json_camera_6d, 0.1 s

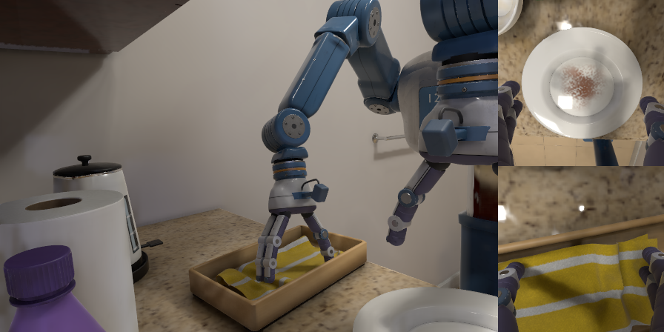R 87 169 572, 9 98 -15, -83 -1 -56, 126, tips 0 -73 146, 12 74 146, -12 73 146. L 212 83 325, 6 99 14, -58 -8 81, 126, tips 0 75 145, 12 -74 147, -12 -74 147. Camera 302, -6 -99 -14
{"right": {"position": [0.087, 0.169, 0.572], "rotation": [0.552, -0.174, -0.816, -0.829, -0.008, -0.559], "gripper": 0.126, "thumb": [0.000, -0.073, 0.146], "index": [0.012, 0.074, 0.146], "middle": [-0.012, 0.073, 0.146]}, "left": {"position": [0.212, 0.083, 0.325], "rotation": [-0.811, 0.132, -0.570, -0.582, -0.082, 0.809], "gripper": 0.126, "thumb": [0.000, 0.075, 0.145], "index": [0.012, -0.074, 0.147], "middle": [-0.012, -0.074, 0.147]}}

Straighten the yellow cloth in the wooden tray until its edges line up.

{"right": {"position": [0.090, 0.169, 0.576], "rotation": [0.554, -0.174, -0.814, -0.828, -0.012, -0.560], "gripper": 0.126, "thumb": [0.000, -0.072, 0.147], "index": [0.012, 0.073, 0.146], "middle": [-0.012, 0.073, 0.146]}, "left": {"position": [0.212, 0.083, 0.324], "rotation": [-0.811, 0.130, -0.570, -0.582, -0.082, 0.809], "gripper": 0.126, "thumb": [0.000, 0.075, 0.145], "index": [0.012, -0.074, 0.147], "middle": [-0.012, -0.074, 0.147]}}
